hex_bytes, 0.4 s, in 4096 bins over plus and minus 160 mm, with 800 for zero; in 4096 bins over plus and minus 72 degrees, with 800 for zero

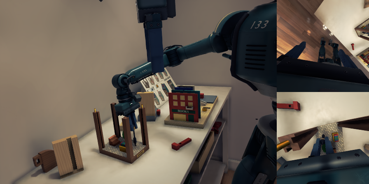R -69 425 912, 14 98 -11, -59 -1 -81, 16. L 24 71 449, 0 100 0, -2 0 100, 110. Base. Camera 540, -3 28 96, 99 11 0

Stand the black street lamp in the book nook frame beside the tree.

7EB7FE862800800800FFF800800800800800800000800800800
